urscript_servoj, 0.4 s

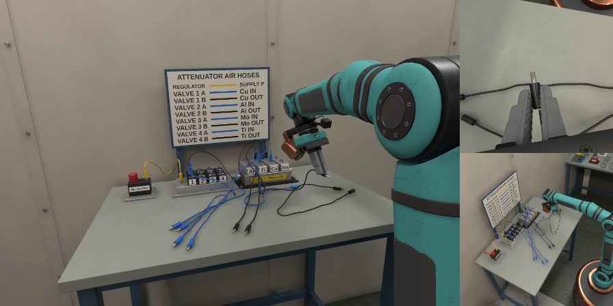R joints 14 4 93 -14 102 -36, 599 -189 121, -37 -16 -92, -37 93 -1, 11. Camera -80 308 380, 93 -27 -24, -29 -96 -4
servoj([0.2439, 0.0686, 1.6228, -0.2474, 1.7738, -0.6346])
rq_move(230)

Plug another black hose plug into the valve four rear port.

servoj([0.1320, 0.0228, 1.5792, 0.0290, 1.4546, -0.4152])
rq_move(255)
